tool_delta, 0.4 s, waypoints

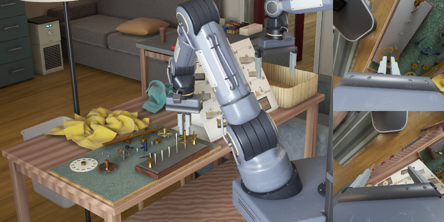R 341 584 1760, 0 100 0, -96 0 -28, 110. L 33 735 1651, 0 100 0, -94 0 34, 10. Base. Camera 1632, -1 37 93, 100 4 0

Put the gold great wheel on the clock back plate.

R500500500500500500500 L500500524500500501490 B500500500
